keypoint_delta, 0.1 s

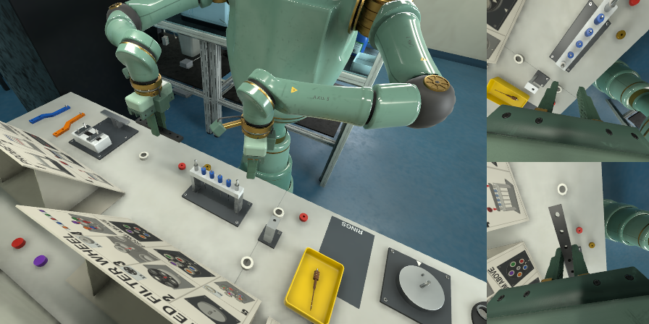R -209 449 538, 1 100 0, 49 -1 87, 17. L 44 466 422, -1 100 -1, 5 1 100, 37. Base. Camera 642, 4 73 69, 100 -5 0

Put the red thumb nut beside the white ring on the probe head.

R504500498508501514491501485 L537502492491501499510501500 B500500500
